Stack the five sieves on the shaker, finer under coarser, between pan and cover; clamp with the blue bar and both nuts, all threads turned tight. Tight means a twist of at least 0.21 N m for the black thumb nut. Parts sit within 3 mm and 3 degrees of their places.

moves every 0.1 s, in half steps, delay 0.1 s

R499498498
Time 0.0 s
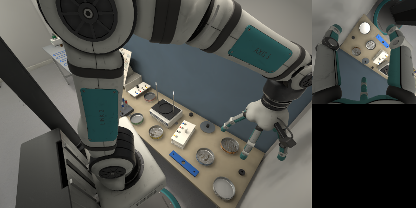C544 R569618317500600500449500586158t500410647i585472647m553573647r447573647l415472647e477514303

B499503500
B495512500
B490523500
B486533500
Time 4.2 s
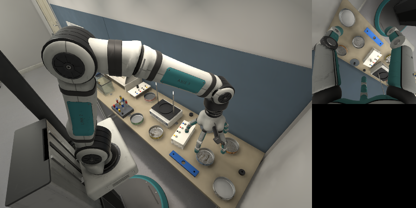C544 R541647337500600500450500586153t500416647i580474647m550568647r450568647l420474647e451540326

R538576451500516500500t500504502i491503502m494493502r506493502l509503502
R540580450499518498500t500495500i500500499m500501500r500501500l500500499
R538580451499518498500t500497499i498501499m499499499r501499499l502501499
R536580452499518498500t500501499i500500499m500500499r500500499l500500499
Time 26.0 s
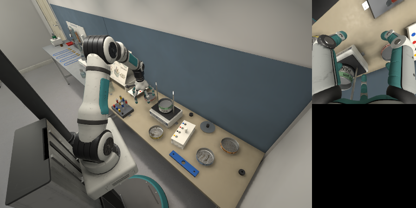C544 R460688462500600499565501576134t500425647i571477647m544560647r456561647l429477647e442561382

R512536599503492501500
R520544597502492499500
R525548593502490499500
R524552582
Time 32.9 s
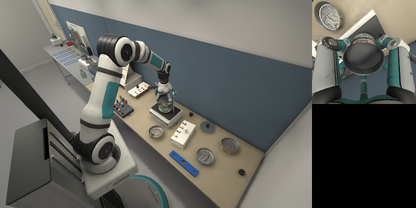C544 R500683443500600500573500569099t500442647i554482647m534546647r465546647l445481647e458558373

R498512496
R498506496
hold
hold
Rt500506499i486506498m491489498r510488498l515507498
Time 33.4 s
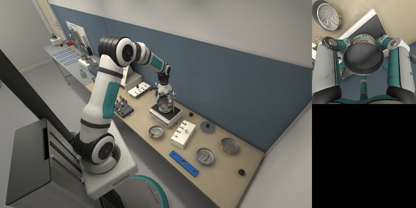C544 R500685443500600500573500569101t500441647i555481647m534546647r465547647l444480647e459560374

Rt500502500i495502500m497496500r503496500l505502500
R501496497t500499500i501500500m500501500r500501500l499500500
hold
R499494498t500499500i501500500m500501500r500501500
R498492496t500499500r499500500l499500500
R498486496t500497500i503499500m502502500r498502500l497499500
R498480496t500494500i507498500m505506500r496505500l493498500
R495468494t500491500i510497500m506509500r495508500l491498500
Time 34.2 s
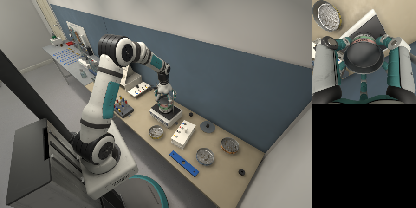C544 R500684443500600500573500569104t500439647i556481647m535548647r464548647l443480647e459559373

R489462488t500489500i511497500m507510500r494509500l490498500
R476464474t500490500i510497500m506509500r495509500l491498500
R460474462
R446484447
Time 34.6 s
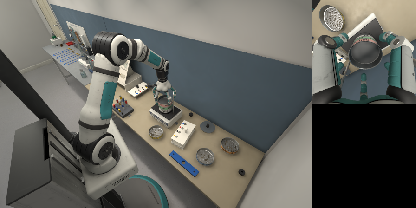C544 R498677440500600500573500568128t500428647i568477647m542558647r458557647l432478647e456555369

R436492436
R438500431
R447508431
R458518431
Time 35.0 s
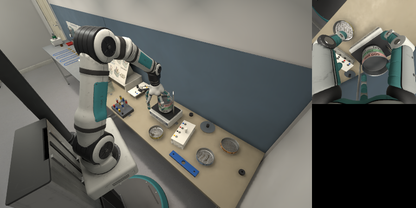C544 R485676428500600500573500568134t500425647i571476647m544561647r456560647l429477647e448547359

R470530432
R482546435
R491558439
R500574444
